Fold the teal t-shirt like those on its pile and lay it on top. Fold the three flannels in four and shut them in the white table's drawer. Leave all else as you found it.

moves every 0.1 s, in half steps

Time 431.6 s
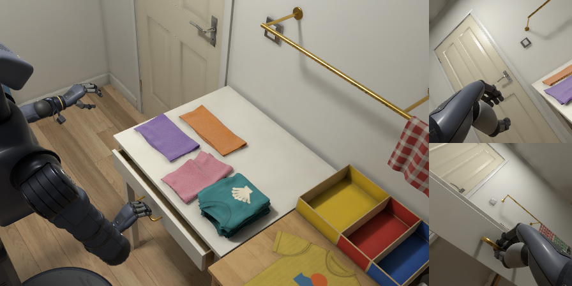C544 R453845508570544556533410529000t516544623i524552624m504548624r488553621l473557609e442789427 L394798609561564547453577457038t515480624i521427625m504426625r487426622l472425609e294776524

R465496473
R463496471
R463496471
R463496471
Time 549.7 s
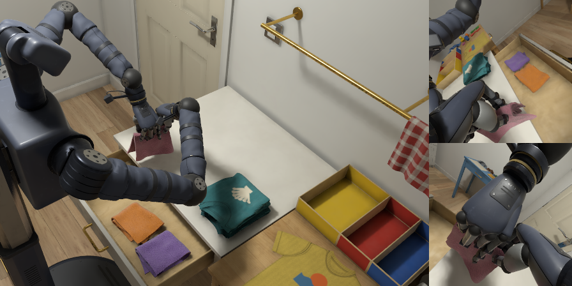C544 R466786557489599513437483576005t517532625i522554627m503551627r487547621l472549610e496757458 L448786544488598514437482576006t514471625i523450626m504449625r487451622l472410609e383696596

R447498478511500509500 L450500478512500511500e496500501
R447498478512500511500 L450498478512500511500e499492499
R449498479512500511500 L450498478512498511500e506484495
R450500481511500509500 L451500479514498512500
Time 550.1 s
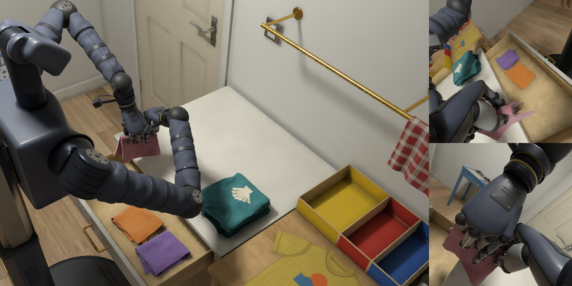C544 R456786554483596520439474574005t517533625i522554627m503551627r487548621l472549610e494763451 L438786540482596522438472574006t514471625i523450626m504449625r487452622l472410609e382695595

R449502482511500509500 L451504482514500512500
R449510482512498511500 L449510482512500511500e511504498
R447516483514498512500 L447514483512500511500e507522502
R446520485514500512500 L447520483514500512500
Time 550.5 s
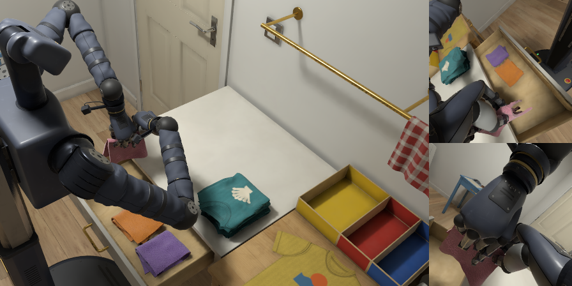C544 R445787550476593529440463571005t517533625i522554627m503552627r487548621l472549610e490770445 L427787536475592531441460570006t514471625i523450626m504449625r487452622l472410609e385695595

R446524485512500511500 L446526485514500512500
R450528486512500511500m502490495 L447528486512500511500
R452534489512500511500 L452532489512500511500
R455534492514500512500 L455534492514500512500e529540496
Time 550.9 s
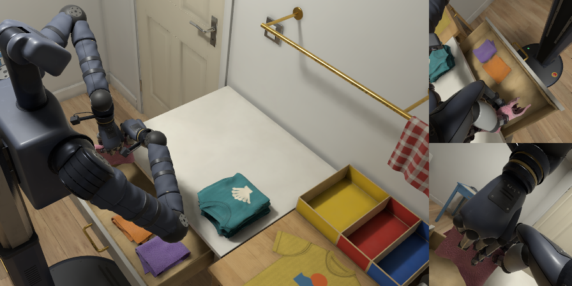C544 R433792547469588537444452567005t517533625i522554627m504552627r487548621l472549610e483777439 L416793534467586539445449566006t514471625i523450626m505450625r487453621l472410609e390699594

R462536497514500512500 L462534497514500512500e521550500
R469536501512500511500 L469536498512500511500e521548497
R474536504511500509500 L474536502511500509500e513550499
R479538503510500508500e485510495 L477536505510500508500e499554501
